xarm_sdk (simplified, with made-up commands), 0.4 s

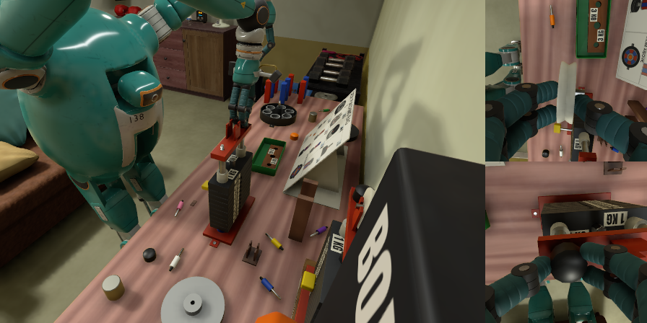R 462 1 314, 0 -12 -99, 0 -99 12, 23, tips 0 -20 145, 12 20 146, -12 21 147. L 413 214 413, -4 0 -100, 100 -1 -4, 9, tips 0 13 145, 12 -13 146, -12 -13 146. Base. Camera 675 -569 623, -28 75 -60, 93 37 4
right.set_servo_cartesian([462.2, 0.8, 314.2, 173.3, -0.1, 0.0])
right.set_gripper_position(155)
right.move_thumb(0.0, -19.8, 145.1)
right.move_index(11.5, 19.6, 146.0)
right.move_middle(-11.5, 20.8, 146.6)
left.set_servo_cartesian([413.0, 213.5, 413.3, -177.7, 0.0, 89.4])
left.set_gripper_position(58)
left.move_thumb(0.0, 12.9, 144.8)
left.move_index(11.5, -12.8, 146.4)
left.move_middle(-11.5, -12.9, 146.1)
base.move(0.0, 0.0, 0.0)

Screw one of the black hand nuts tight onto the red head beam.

right.set_servo_cartesian([463.2, -0.3, 315.9, 172.9, -0.3, 0.7])
right.set_gripper_position(64)
right.move_thumb(0.0, -18.4, 144.6)
right.move_index(11.5, 18.7, 145.6)
right.move_middle(-11.5, 19.8, 146.3)
left.set_servo_cartesian([413.0, 213.3, 413.9, -177.7, 0.0, 89.4])
left.set_gripper_position(0)
left.move_thumb(0.0, -1.7, 138.4)
left.move_index(11.5, -0.8, 141.5)
left.move_middle(-11.5, -1.9, 142.0)
base.move(-0.1, 0.0, 0.0)
